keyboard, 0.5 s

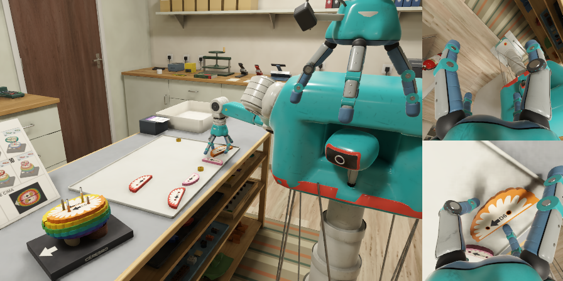R 42 532 1322, 0 100 1, 75 0 -66, 61, tips 0 -37 123, 96 0 109, 0 37 123, -96 0 108. L 190 92 405, 0 100 0, -89 0 45, 126, tips 0 73 123, 73 0 123, 0 -73 123, -73 0 123. Base. Camera 550, 0 35 94, 100 -1 0

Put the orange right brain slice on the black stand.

R> x14 thumb 0 8 0 middle 0 -6 1
